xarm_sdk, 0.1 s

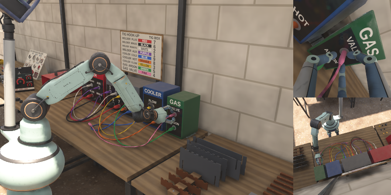R 641 -297 152, 96 1 -29, 15 -87 48, 32, tips 0 -24 146, 21 12 146, -21 12 146. Base. Camera -507 -1253 782, 66 67 -33, 71 -70 1
arm.set_servo_cartesian([640.7, -297.3, 152.4, 121.1, -56.1, 63.8])
arm.set_gripper_position(191)
arm.move_thumb(0.0, -24.2, 146.4)
arm.move_index(20.8, 11.9, 146.1)
arm.move_middle(-20.7, 11.9, 146.1)
base.move(0.0, 0.0, 0.0)

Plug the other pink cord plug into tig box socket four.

arm.set_servo_cartesian([638.6, -297.4, 152.8, 121.2, -56.1, 63.8])
arm.set_gripper_position(194)
arm.move_thumb(0.0, -24.6, 146.1)
arm.move_index(20.7, 12.1, 146.3)
arm.move_middle(-20.6, 12.4, 146.1)
base.move(0.1, 0.0, 0.0)
